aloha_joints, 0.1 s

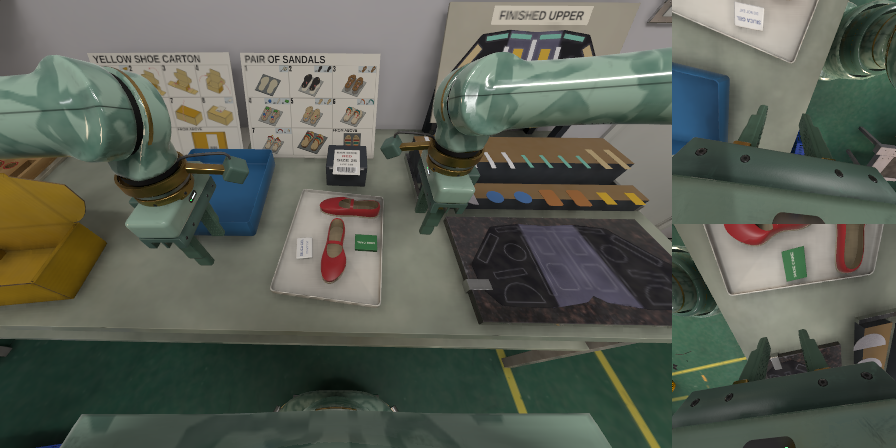R joints 120 40 -110 116 131 -94 13, 434 -163 166, -2 -1 -100, 100 -6 -2, 41. L joints 116 54 -98 133 134 -105 21, 365 202 183, -1 -1 -100, -100 0 1, 45. Torso joints 286. Base. Head 0 52. Camera 163 0 494, 61 0 -79, 0 -100 0
[2.028, 0.947, -1.718, 2.324, 2.344, -1.837, 0.367, 0.41, 2.103, 0.704, -1.914, 2.030, 2.286, -1.643, 0.233, 0.37, 0.286, 0.000, 0.000, 0.000, -0.001, 0.908]

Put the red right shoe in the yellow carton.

[2.026, 0.948, -1.717, 2.322, 2.344, -1.836, 0.365, 0.41, 2.029, 0.560, -1.893, 1.806, 2.273, -1.625, 0.190, 0.34, 0.287, 0.000, 0.000, 0.000, 0.001, 0.908]
